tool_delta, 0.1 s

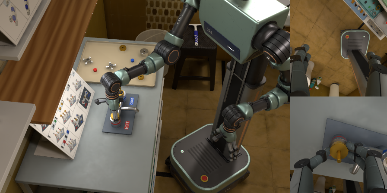R -153 1313 999, 0 100 0, -18 0 98, 32, tips 0 -25 145, 12 23 146, -12 24 146. L 350 1348 851, 0 100 2, -48 -2 88, 126, tips 0 75 145, 12 -74 147, -12 -74 147. Base. Camera 2244, 0 76 65, 100 1 0

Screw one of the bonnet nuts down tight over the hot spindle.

R500501500500500556485t500522491i500484495m500484495 L500500500 B500500500
